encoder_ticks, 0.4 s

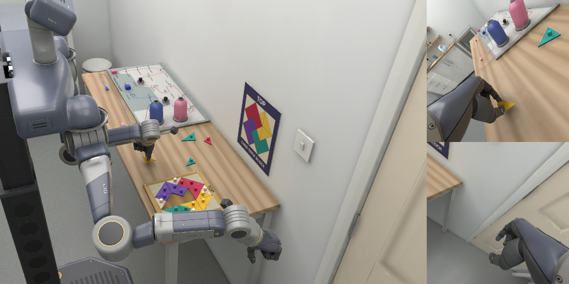R joints 87 69 -79 70 80 -58 -23, 476 -559 143, 0 0 -100, 100 0 0, 18, tips 15 24 125, 15 70 126, 7 43 74, -10 40 66, -22 39 60. L joints -75 17 50 95 -51 -114 96, 371 138 39, 0 0 -100, -6 -100 0, 1, tips 15 -35 124, 16 -58 125, 7 -44 67, -9 -41 59, -21 -40 54. Torso joints 660. Base. Camera -54 -1153 1094, 40 71 -58, 89 -44 8
3042,2832,1153,2850,2957,1383,1785,18,15,24,125,15,70,126,7,43,74,-10,40,66,-22,39,60,1191,2236,2617,3128,1467,753,3144,1,15,-35,124,16,-58,125,7,-44,67,-9,-41,59,-21,-40,54,660,0,0,2048

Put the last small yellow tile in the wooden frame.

3041,2832,1153,2849,2957,1384,1784,18,15,24,125,15,70,126,7,43,74,-10,40,65,-21,39,59,1192,2251,2560,3174,1443,767,3006,0,16,-41,123,17,-52,123,7,-44,66,-10,-41,59,-21,-41,54,660,0,0,2048
